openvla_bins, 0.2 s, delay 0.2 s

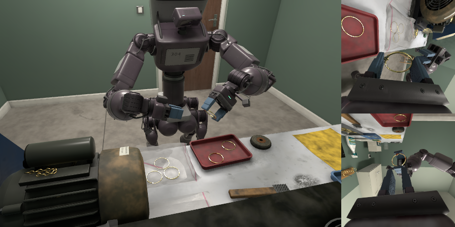R 29 -3 778, 93 18 31, -24 -34 91, 19. L 161 -4 810, -64 76 -6, -65 -58 -49, 63. Camera 615, 1 -85 -52

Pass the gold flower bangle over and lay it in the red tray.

127 128 128 128 128 128 50 126 142 136 145 139 107 150
